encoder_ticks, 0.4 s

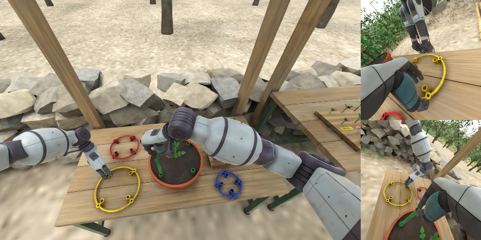R joints 60 28 -69 120 51 -69 10, 473 132 339, -1 1 -100, 33 94 0, 0, tips 22 46 153, 25 70 155, 9 55 79. L joints 65 58 -94 67 121 -71 -131, 501 484 66, 0 0 -100, 57 82 0, 61, tips 22 -18 153, 34 -98 154, 9 -99 154. Torso joints 548. Head 3 46. Camera 136 4 909, 70 4 -72, 5 -100 0
2725,2363,1265,3413,2630,1261,2163,0,22,46,153,25,70,155,9,55,79,2788,2713,979,2816,3419,1242,553,61,22,-18,153,34,-98,154,9,-99,154,548,2081,2570

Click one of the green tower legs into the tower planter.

2714,2359,1256,3395,2617,1276,2153,0,23,54,150,26,60,152,9,55,79,2789,2713,979,2817,3419,1242,553,61,21,-17,153,34,-98,154,9,-99,155,548,2082,2570
